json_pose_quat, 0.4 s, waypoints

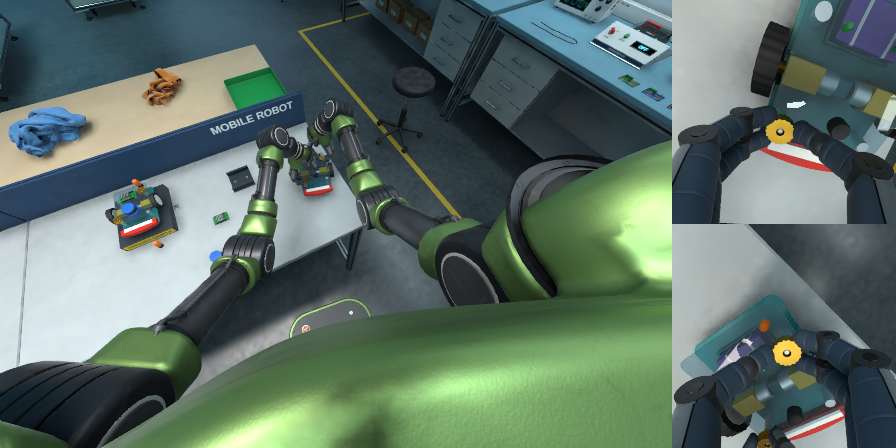R 718 -175 924, 0 0 -100, -56 -83 0, 14, tips 0 -16 144, 12 16 146, -12 15 146. L 636 -83 923, -1 0 -100, 14 -99 0, 14, tips 0 15 143, 12 -14 145, -12 -17 146. Base. Camera 93 -21 1633, 41 -14 -90, -33 -94 0
{"right": {"position": [0.718, -0.175, 0.924], "rotation": [0.002, 0.956, -0.293, 0.000], "gripper": 0.014, "thumb": [0.000, -0.016, 0.144], "index": [0.012, 0.016, 0.146], "middle": [-0.012, 0.015, 0.146]}, "left": {"position": [0.636, -0.083, 0.923], "rotation": [0.000, 0.997, 0.071, -0.004], "gripper": 0.014, "thumb": [0.000, 0.015, 0.143], "index": [0.012, -0.014, 0.145], "middle": [-0.012, -0.017, 0.146]}, "base": [0.000, 0.000, 0.000]}

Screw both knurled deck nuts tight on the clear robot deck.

{"right": {"position": [0.718, -0.174, 0.923], "rotation": [-0.002, 0.933, -0.361, -0.001], "gripper": 0.000, "thumb": [0.000, 0.002, 0.136], "index": [0.012, 0.000, 0.139], "middle": [-0.012, 0.000, 0.140]}, "left": {"rotation": [0.001, 0.998, 0.068, -0.003], "gripper": 0.000, "thumb": [0.000, -0.004, 0.134], "index": [0.012, 0.003, 0.138], "middle": [-0.012, 0.003, 0.138]}}
